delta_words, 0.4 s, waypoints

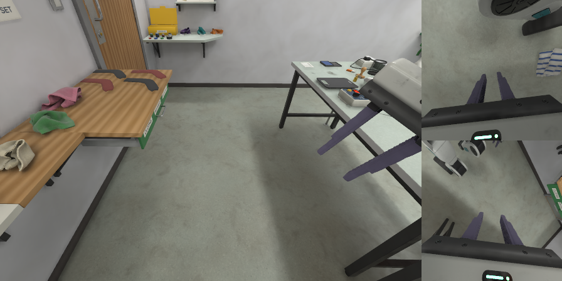R 239 248 236, -21 95 24, -54 -31 78, 50. L -313 905 61, -3 99 14, -11 14 -98, 32. Base. Head 0 40. Camera 1249, 0 64 76, 100 0 0

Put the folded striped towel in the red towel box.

R right 0 L left 8 down 25 near 48 tipnear 2 tipleft 1 E500500
